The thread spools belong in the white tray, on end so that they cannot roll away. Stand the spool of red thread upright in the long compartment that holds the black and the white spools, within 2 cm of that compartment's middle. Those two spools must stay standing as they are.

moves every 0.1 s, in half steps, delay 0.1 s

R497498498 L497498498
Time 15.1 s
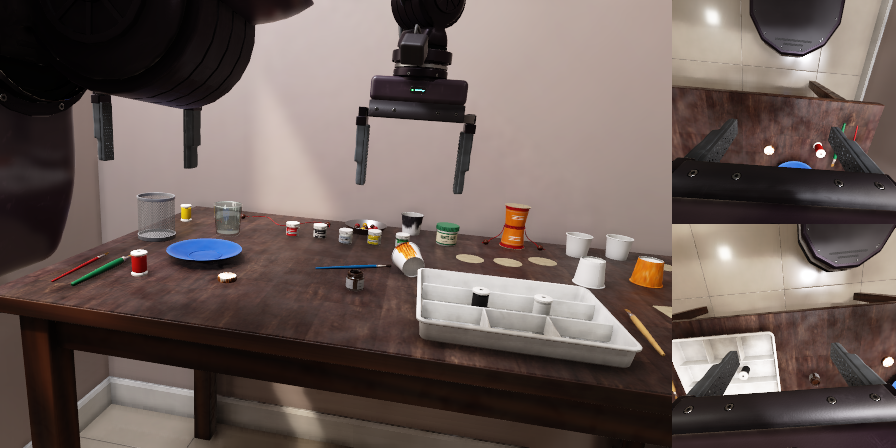C513 R524522397500600500401500517110e527437323 L439521406500600500401500517110e370420373

R500498497
R502498497502500501500 L498500499
R508500496505502504500 L498500499
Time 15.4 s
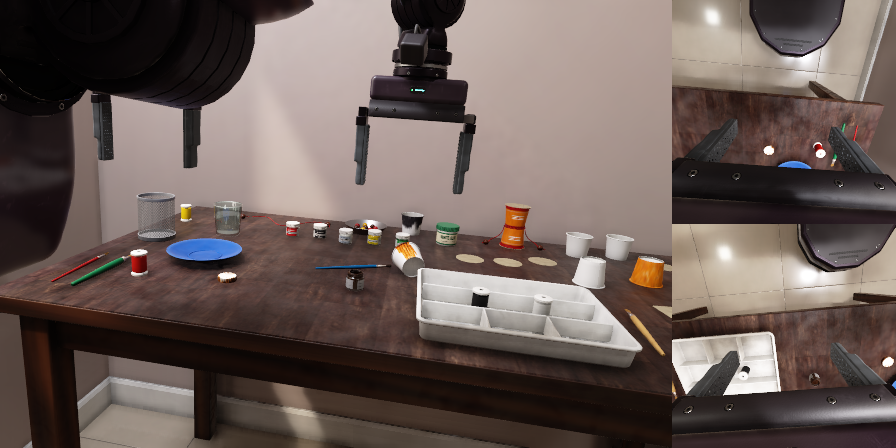C513 R524522397500600500401500517110e527438322 L439521406500600500401500517110e370420374

R514504495508502503500
R516506495511502506500
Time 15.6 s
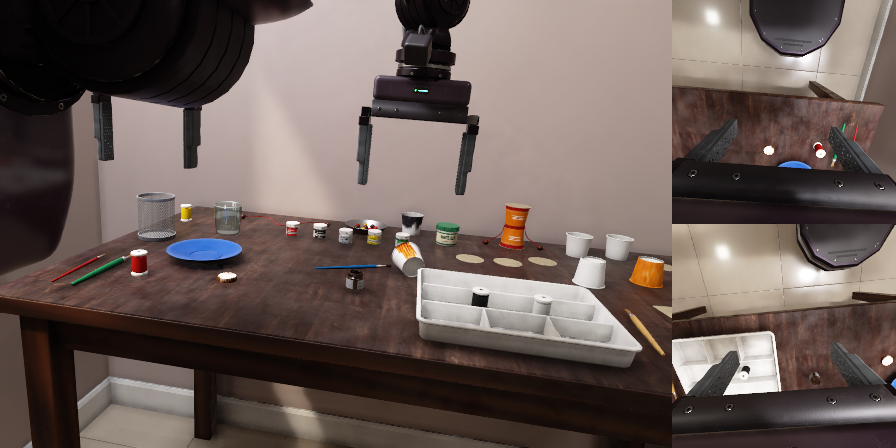C513 R525523397498600502402498518110e529440320 L439521406500600500401500517110e370420374

R518510493513502510500
R516516495514500511500
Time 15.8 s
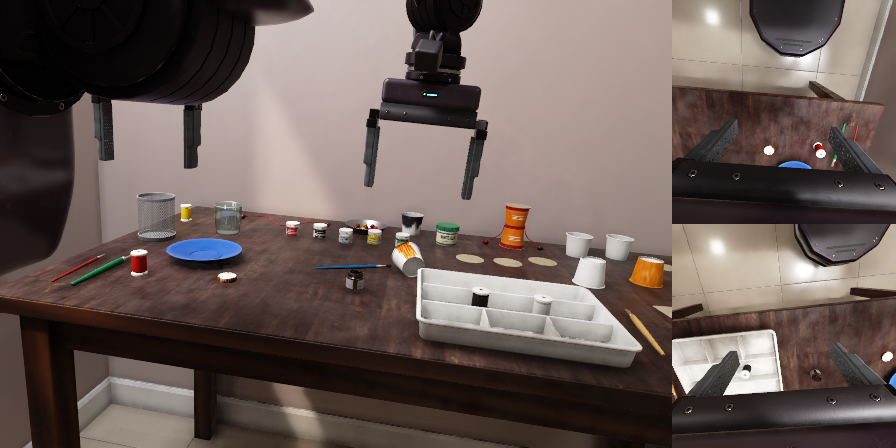C513 R528524397495600507402494519110e532444316 L439521406500600500401500517110e370420374

R511524498514498511500e531556468
R505530504516496512500e534568471
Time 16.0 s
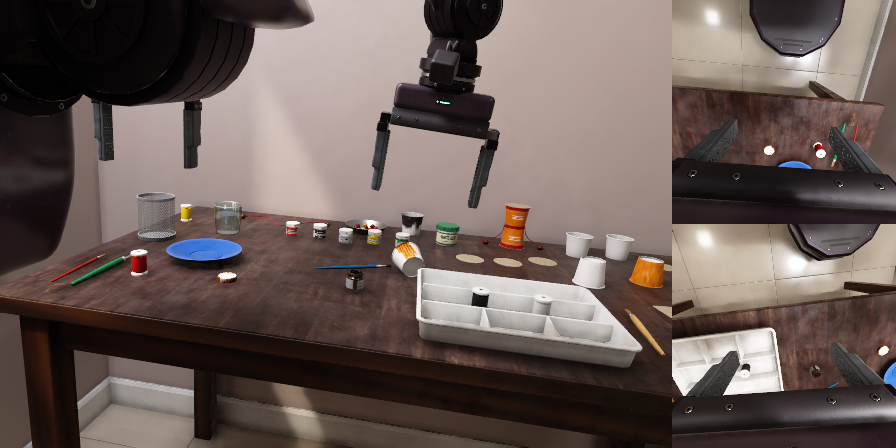C513 R530526396491599512402489518110e535450312 L439521406500600500401500517110e370420374

R496536509518494516500e534576475
R482538517518490516500e532582484
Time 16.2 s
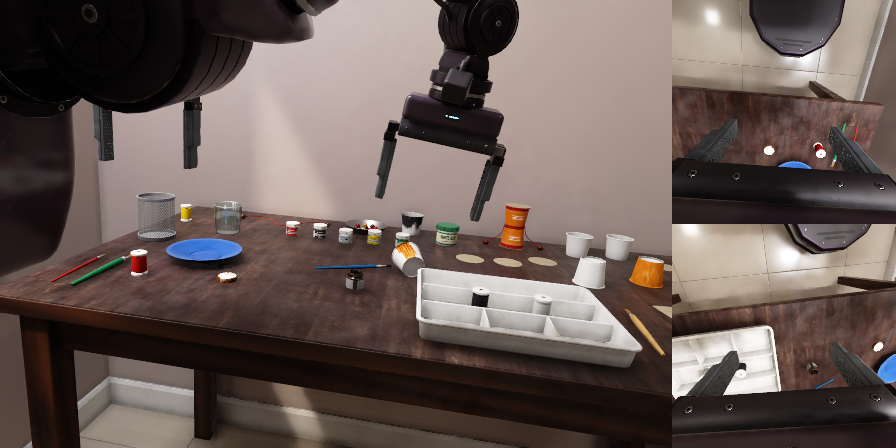C513 R530530397485597519403482515110e539458308 L439521406500600500401500517110e370420374

R465542527519486514500e530588497
R450542537519482514500e528594509
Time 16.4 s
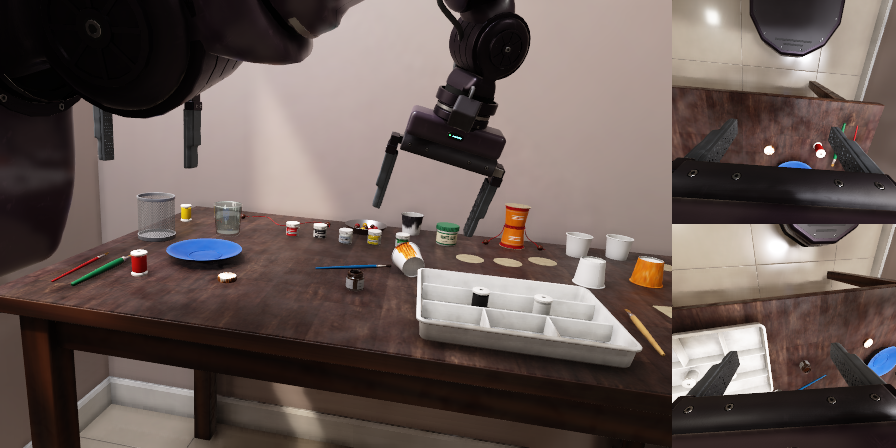C513 R528535399478594525404475509110e542468308 L439521406500600500401500517110e370420374

R434538545520476513500e524592521
R420532550522472511500e518588536
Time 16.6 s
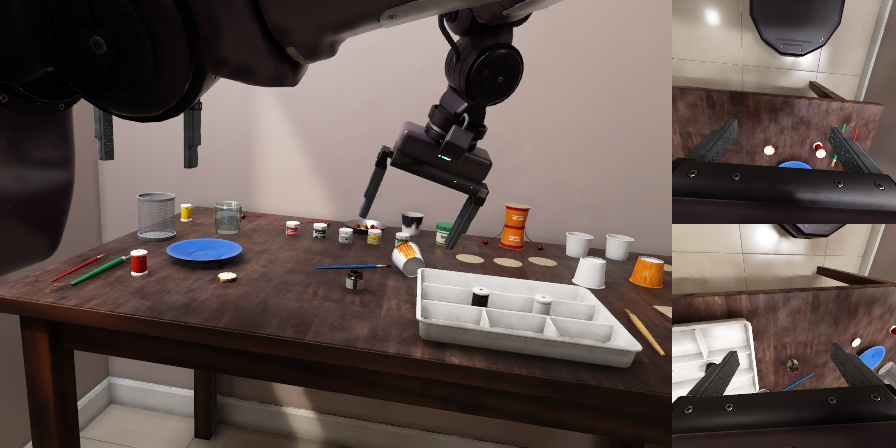C513 R522539404471591530405469500110e545478310 L439521406500600500401500517110e370420374

R409524555520470510500e514584548
R400516558521468506500e509572562
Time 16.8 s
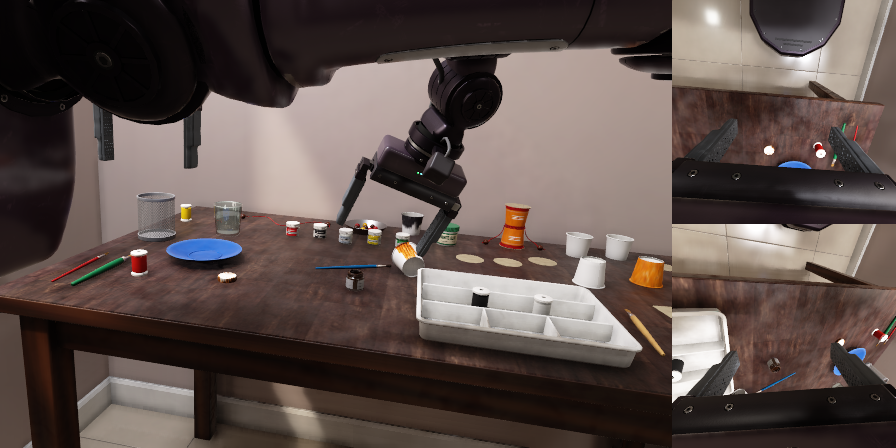C513 R513543410463587533407466486110e546487315 L439521406500600500401500517110e370420374

R395508554520466503500e502560571
R393498550520464500500e497544575
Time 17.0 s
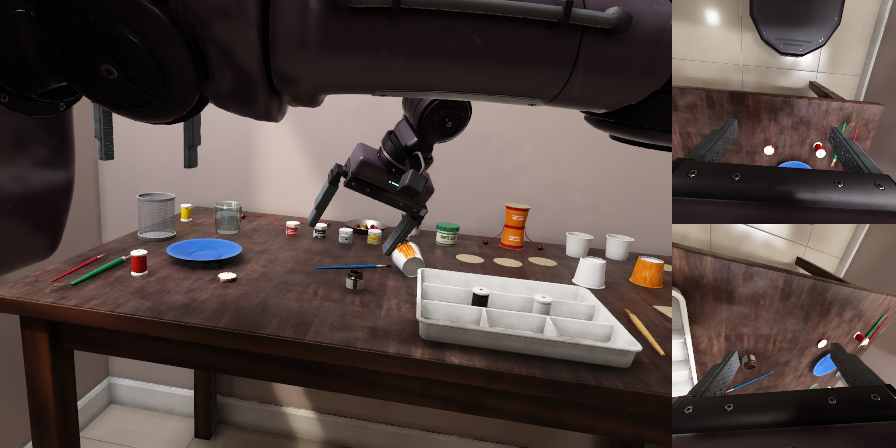C513 R502545417458584535410466472110e546494323 L439521406500600500401500517110e370420374

R396494542518464496500e491534578
R401490536518466493500e488524576
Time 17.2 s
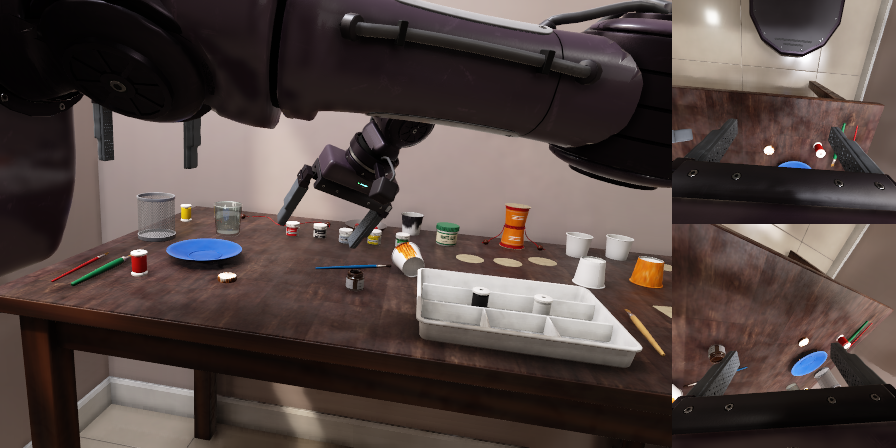C513 R490545422453581534415469457110e545498331 L439521406500600500401500517110e370420374

R410490528518470493500e486516569
R422488521516474492500e486506559
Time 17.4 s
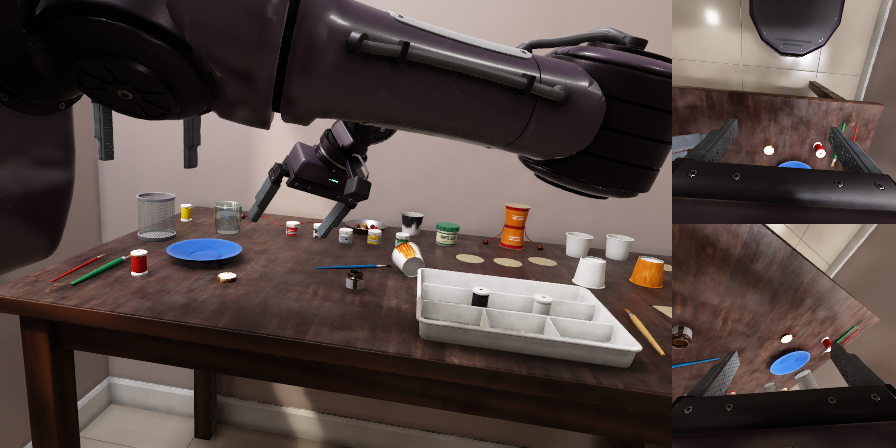C513 R479544426451581533421475445110e544499339 L439521406500600500401500517110e370420373

R434488515513476492500e486500552
R447490511510480493500e487498545
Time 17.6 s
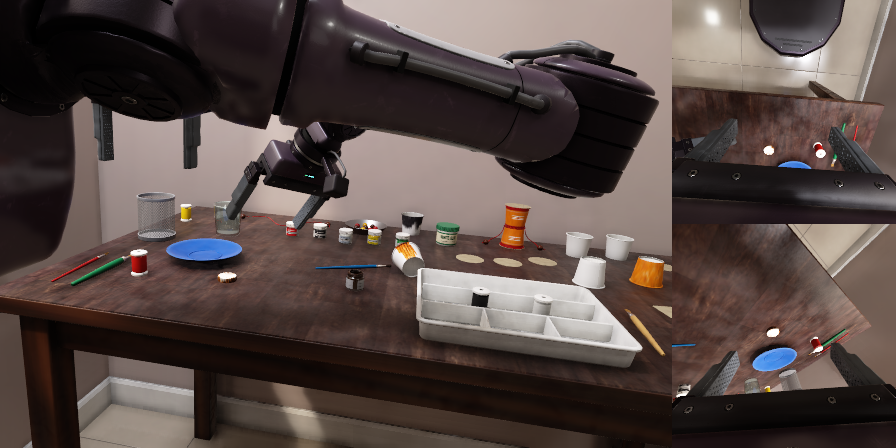C513 R471543429450580533426480436110e542499345 L439521406500600500401500517110e370420373

R461494506508486496500e490498530
R475494504505492496500e494498518
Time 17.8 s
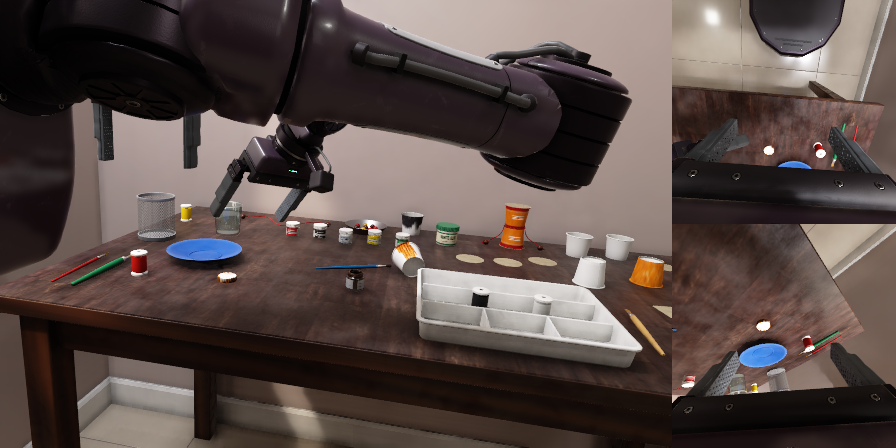C513 R466542430450580532430485430110e541499348 L439521406500600500401500517110e370420374

R487496500
hold
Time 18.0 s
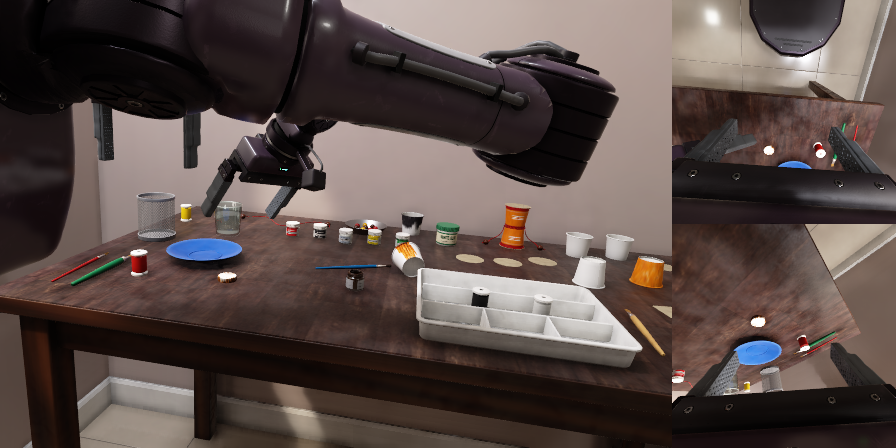C513 R464542430450580532432487428110e541499350 L439521406500600500401500517110e370420374

hold
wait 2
R497498498
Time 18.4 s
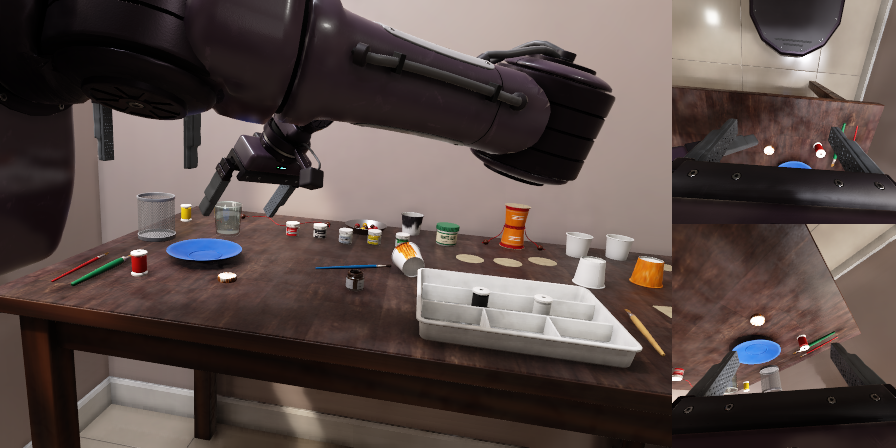C513 R464541430450580532432486428110e541499350 L439521406500600500401500517110e370420374

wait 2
R476500509504494501465 L494498478
R449504522508488503500 L491498456
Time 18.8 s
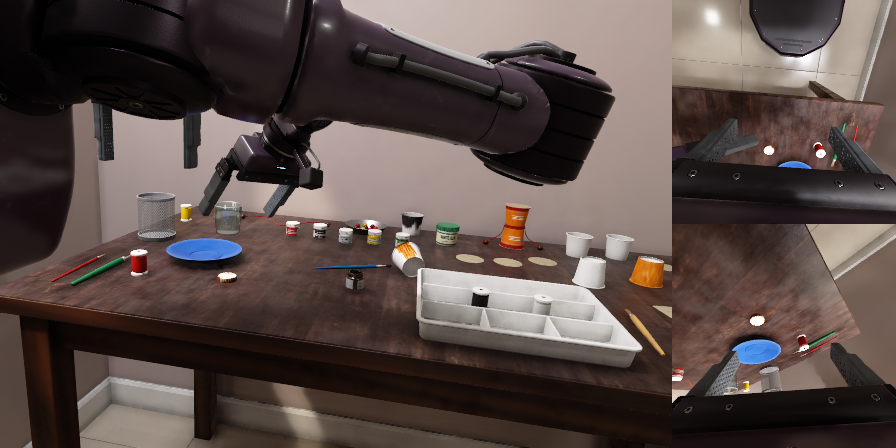C513 R463541431450580532432487428110e540499351 L439521406500600500401500517110e369420373

R425508534511482506500 L487500443
R412512542516476509500 L485498439e474502508
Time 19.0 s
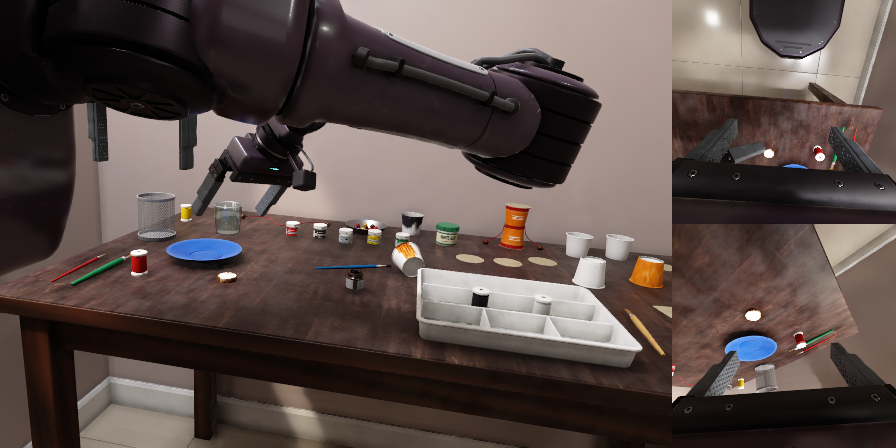C513 R457542434447578532436488424097e537502357 L438521400500600500401500517110e367419372

R405516544519472512500 L487498443e475504514
R405520544519470512500 L491500456
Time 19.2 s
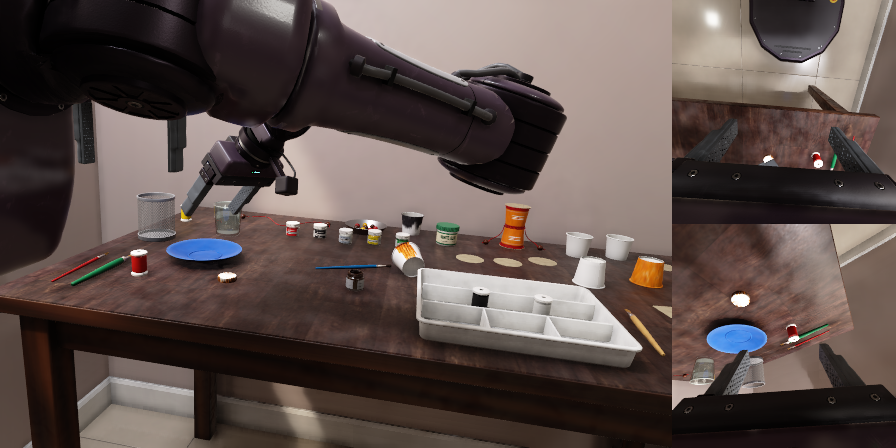C513 R446544439441574531445491417075e533505363 L436521393500600500402500517110e364419373

R407528541517472510500 L495500474
R414532538518476509500
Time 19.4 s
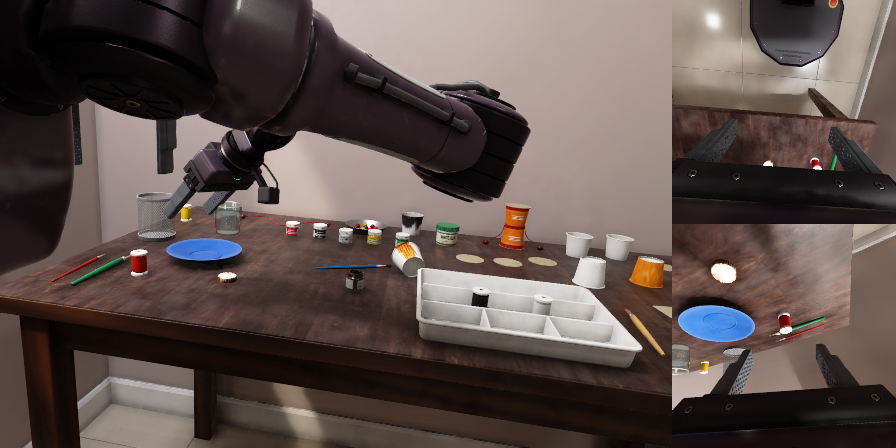C513 R436547444434570528455494411075e527509369 L436521389500600500401500517110e363419373

R431536529512482507500
R452534517508490503500e469514525
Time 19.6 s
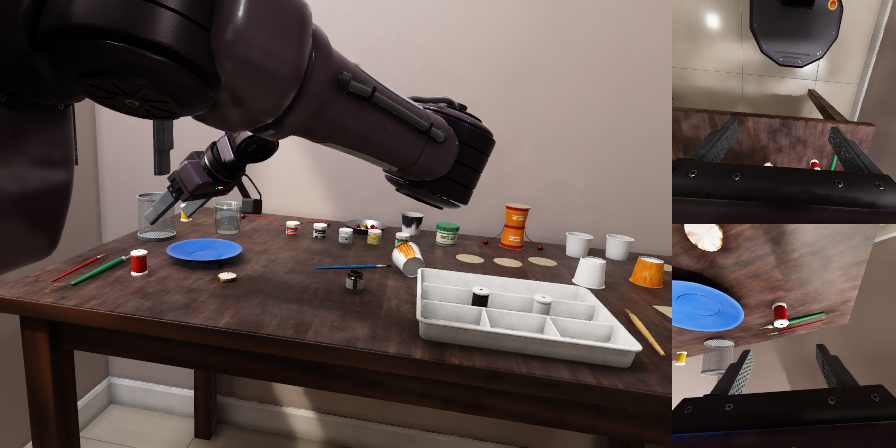C513 R427551448430566527463498407075e522511373 L436521389500600500401500517110e363419373

R475520506506496502500
hold
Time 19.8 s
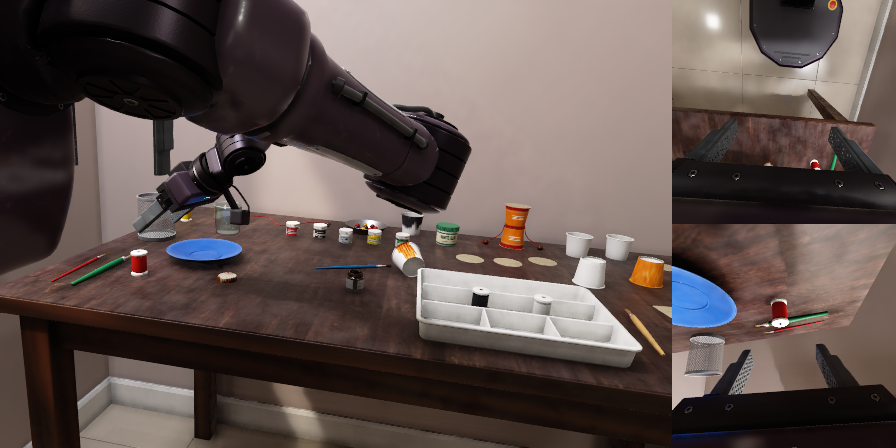C513 R423554450428565526466500406075e521512374 L436521389500600500401500517110e363419373

R500498497500500500500
hold
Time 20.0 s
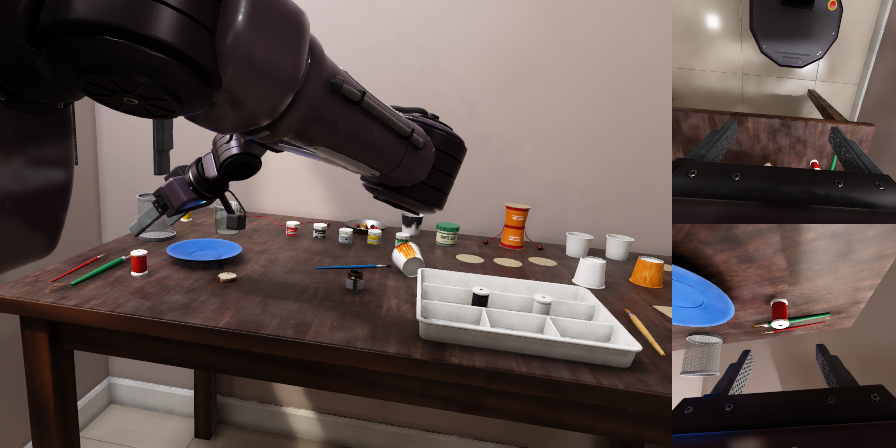C513 R423555450428564526467501406075e521512374 L436521389500600500401500517110e363419373

hold
hold
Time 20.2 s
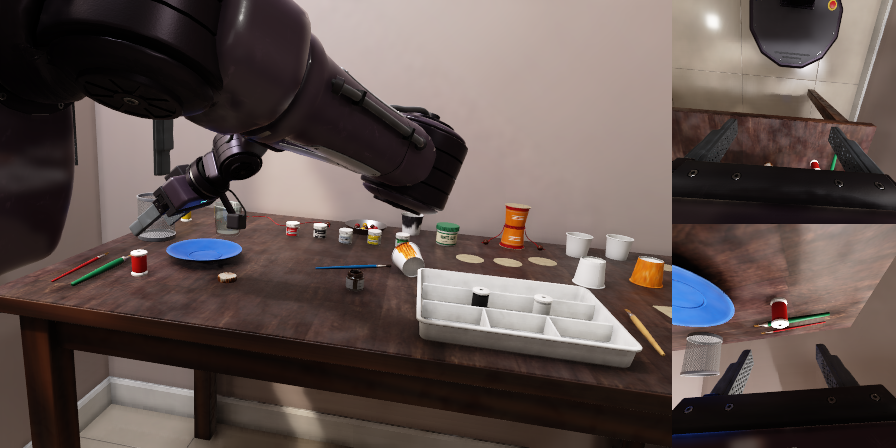C513 R423555450428564526467500406075e521512375 L436521389500600500401500517110e363419373

hold
L498498496
L496498495
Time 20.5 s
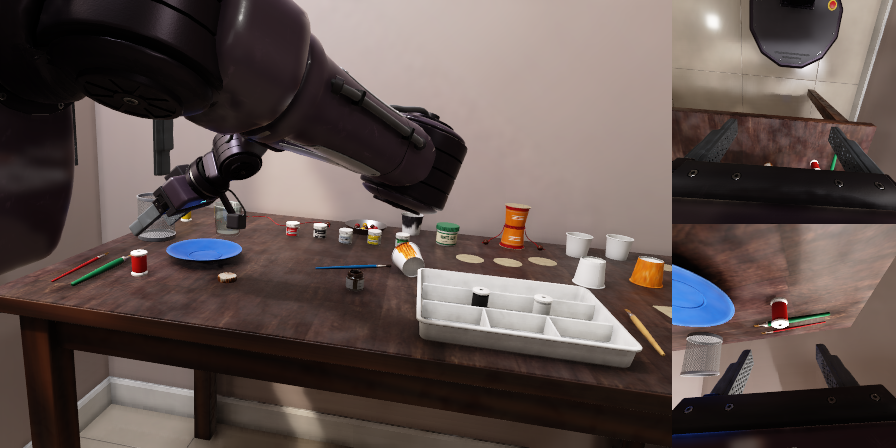C513 R423555450428564526467500406075e521512375 L436521389500600500401500517110e363419373

hold
R498500499
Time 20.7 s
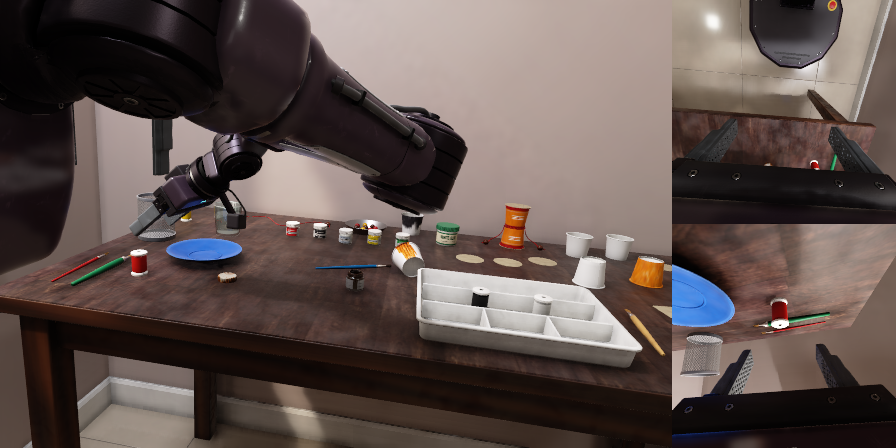C513 R423555450428564526467500406075e521512374 L435521388500600500401500517110e363419373

L498498499
hold
R494504501500500500479
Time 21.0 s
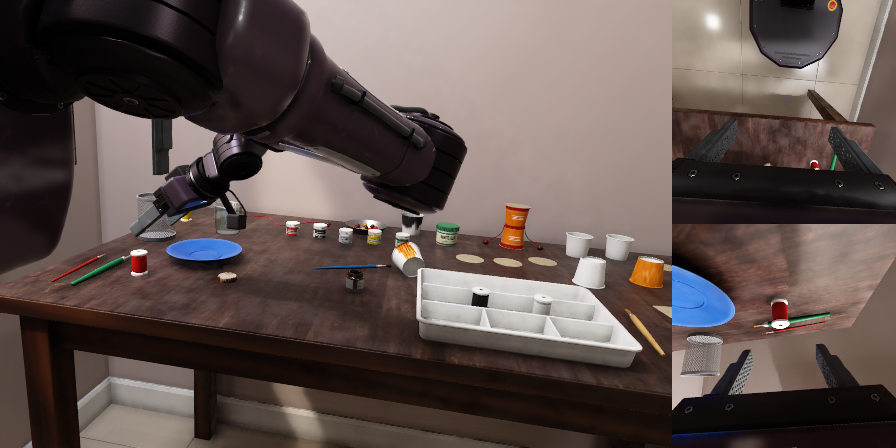C513 R423555450428564526467500406075e521512375 L435521389500600500401500517110e363419373

R489516504
R484530508
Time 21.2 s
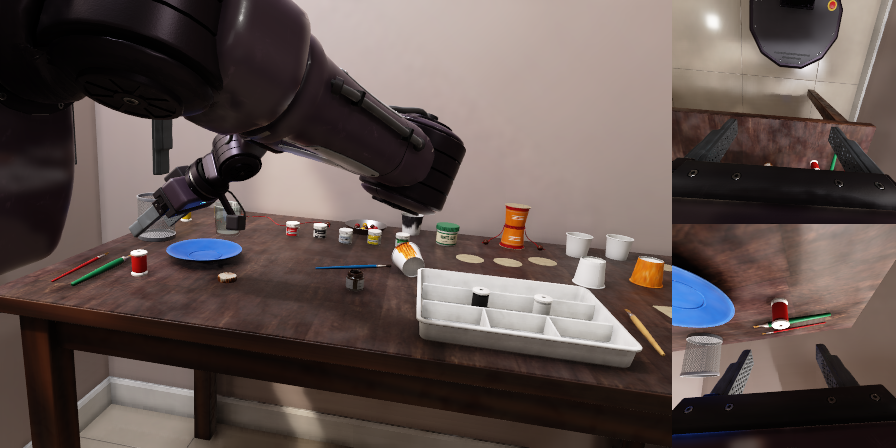C513 R422556450428564526467500406075e520513375 L435521389500600500401500517110e363419373

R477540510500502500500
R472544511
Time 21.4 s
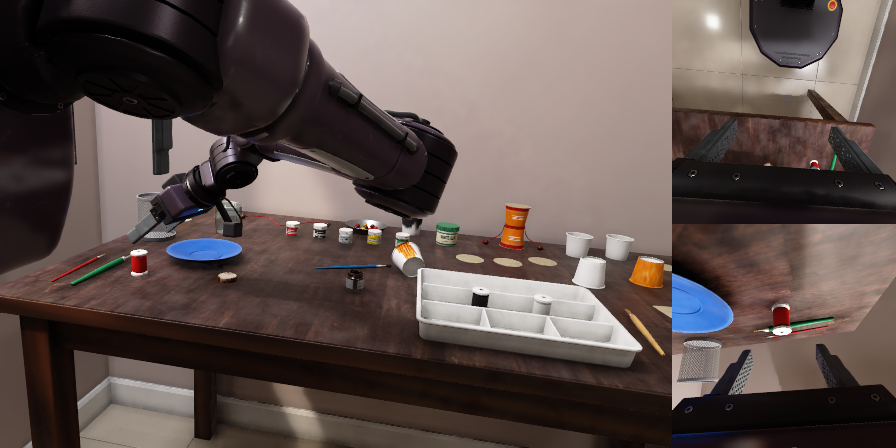C513 R419561452428564526466500406067e517515376 L435521389500600500401500517110e363419373

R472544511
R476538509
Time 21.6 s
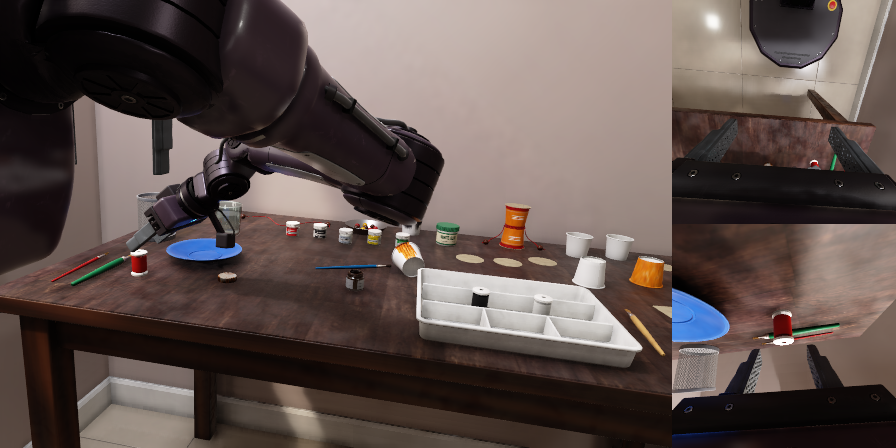C513 R416566453428564526466500406054e514517378 L435521389500600500401500517110e363419373

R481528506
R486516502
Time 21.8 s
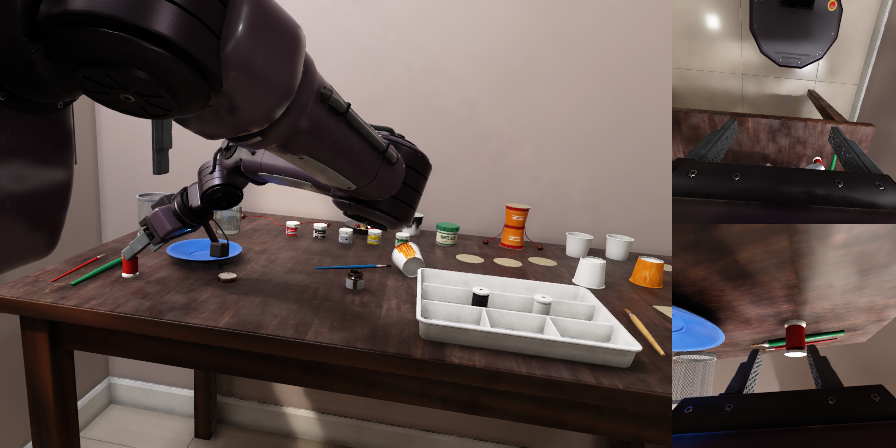C513 R414569454428564526466500406054e512519378 L435521389500600500401500517110e363419373

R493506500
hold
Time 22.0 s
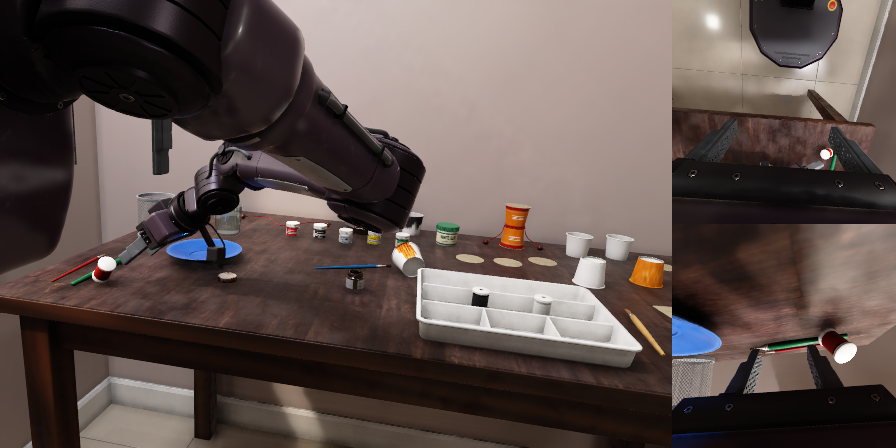C513 R413570454428564526466500406054e511519379 L435521389500600500401500517110e363419373

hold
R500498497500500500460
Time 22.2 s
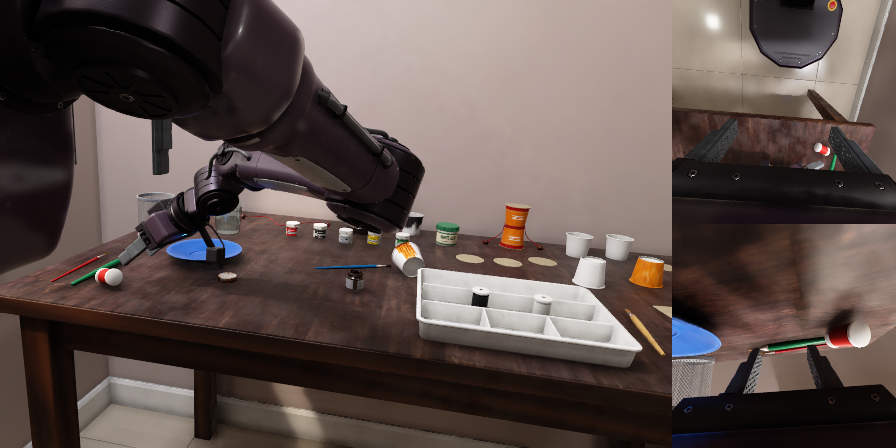C513 R413570454428564526466500406054e511519379 L435521389500600500401500517110e363419373

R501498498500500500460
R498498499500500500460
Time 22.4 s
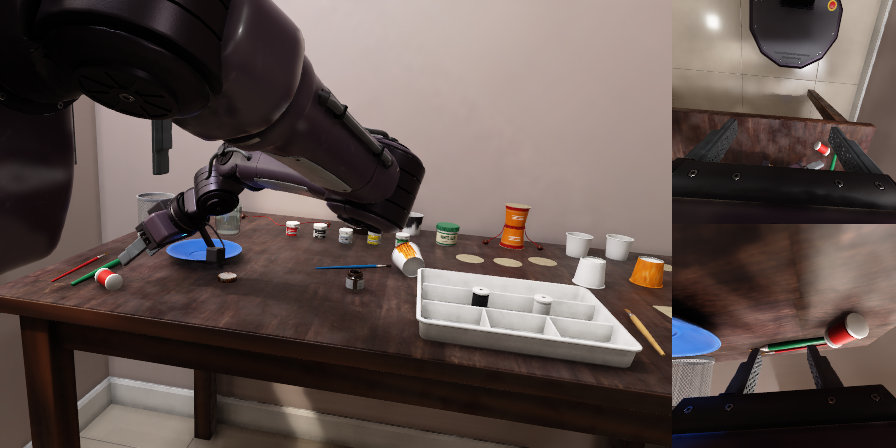C513 R414570454428564526466500406054e511519379 L435521389500600500401500517110e363419373

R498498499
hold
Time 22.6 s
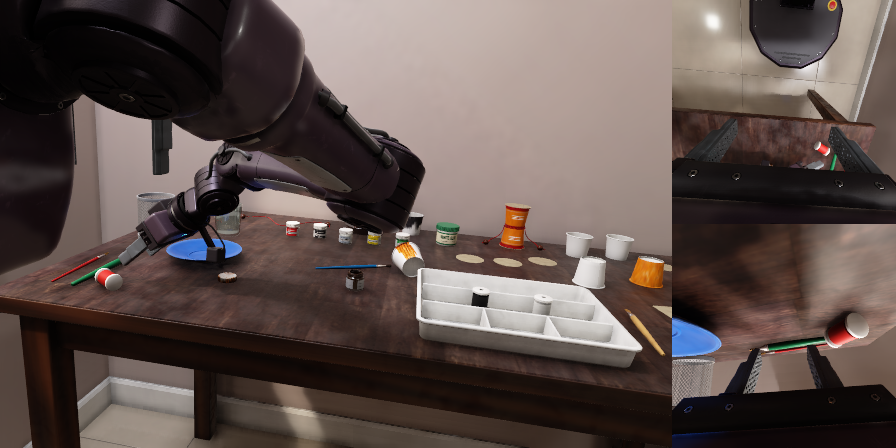C513 R413570454428564526466500406047e511519379 L435521389500600500401500517110e363419373

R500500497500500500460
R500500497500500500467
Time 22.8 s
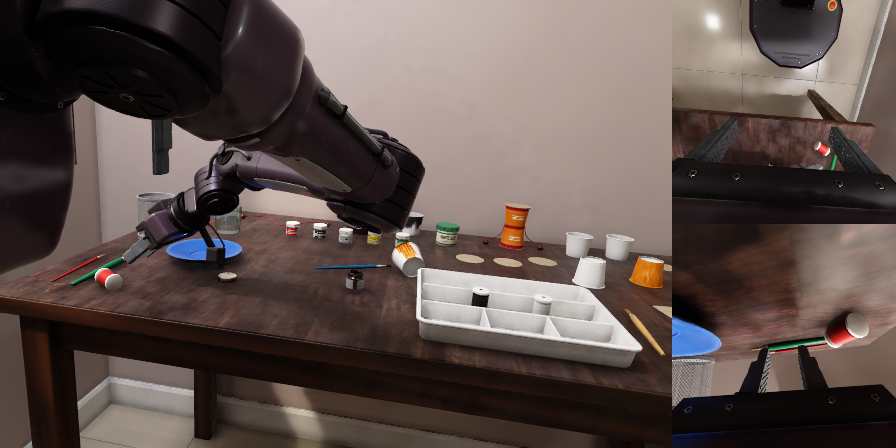C513 R414570454428564526466500406018e511519379 L435521389500600500401500517110e363419373

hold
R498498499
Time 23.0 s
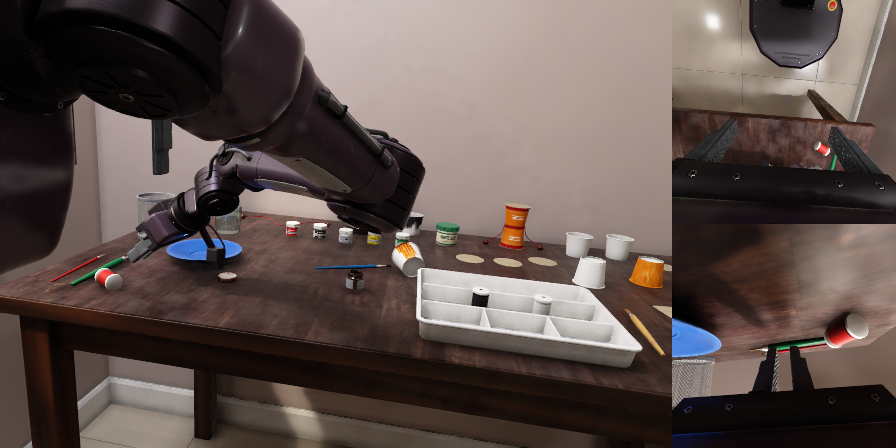C513 R414571454428564526466500406014e511519379 L435521389500600500401500517110e363419373

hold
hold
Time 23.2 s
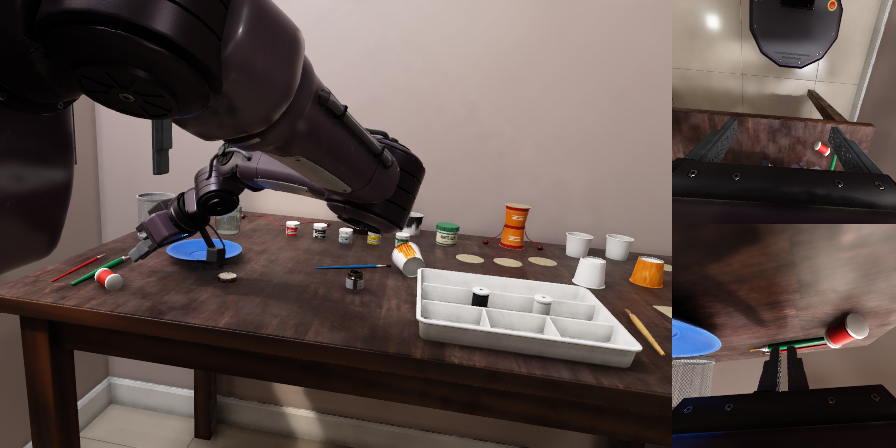C513 R414570454428564526466500406000e511519379 L435521389500600500401500517110e363419373

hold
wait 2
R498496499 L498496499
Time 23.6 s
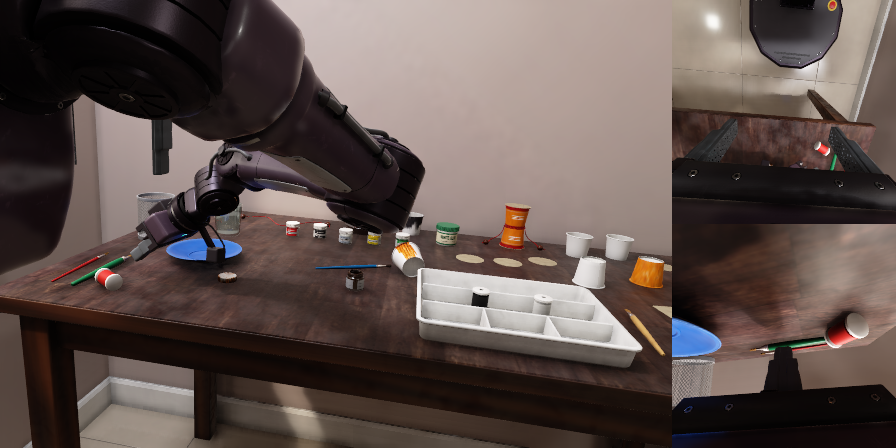C513 R414570454428564526466500406000e511519379 L435521389500600500401500517110e363419373

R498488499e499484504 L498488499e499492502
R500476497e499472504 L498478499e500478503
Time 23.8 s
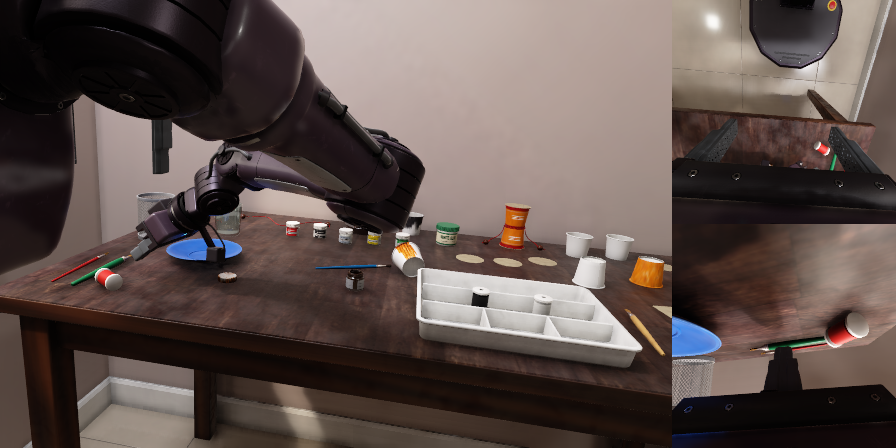C513 R413570454428564526466500406000e511518379 L435520389500600500401500517110e363418373

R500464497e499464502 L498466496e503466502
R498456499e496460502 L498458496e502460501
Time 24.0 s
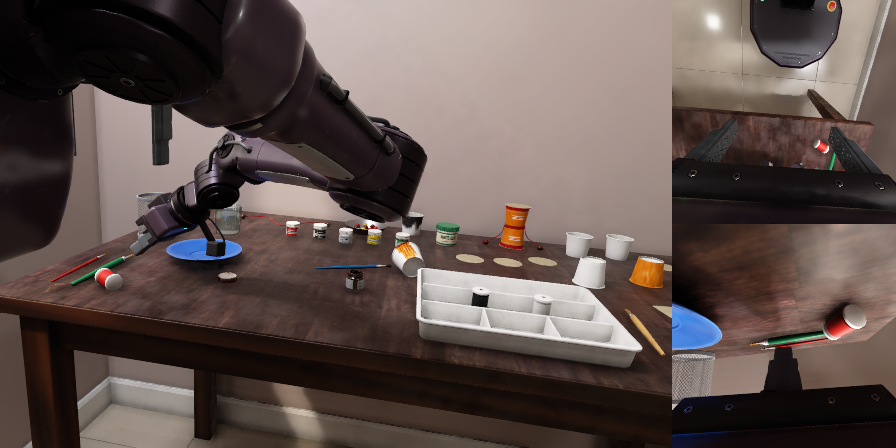C513 R414566454428564526466500406000e512514379 L435516389500600500401500517110e363414373

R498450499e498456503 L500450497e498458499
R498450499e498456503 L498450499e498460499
